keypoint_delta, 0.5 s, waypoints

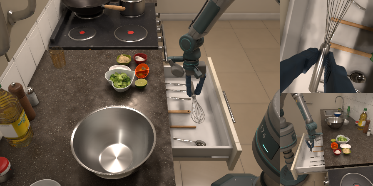R 226 788 837, 9 98 -17, -100 10 2, 19. Camera 892, 0 69 73, 100 1 0

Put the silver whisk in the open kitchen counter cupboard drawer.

R541574496497499501535498500
